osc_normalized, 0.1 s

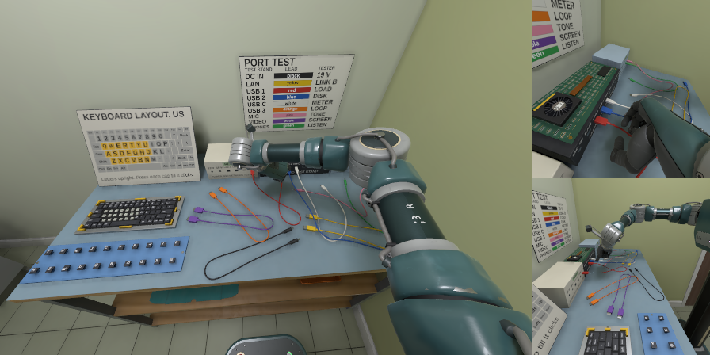R 631 -77 84, 43 -1 -90, -6 -100 -1, 10, tips 18 29 106, 18 64 107, 7 43 74, -10 40 66, -21 39 59. Base. Head -4 45. Camera 136 -8 562, 70 -5 -71, -7 -100 0

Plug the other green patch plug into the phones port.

[-0.013, -0.157, -0.005, 0.002, 0.025, -0.025, 0.79, 0.000, 0.000, 0.000, 0.000, 0.000, 0.000, 0.000, 0.000, 0.000, 0.000, 0.000, 0.000, 0.000, 0.000, 0.000, 0.000, 0.000, 0.000, 0.000, 0.000]
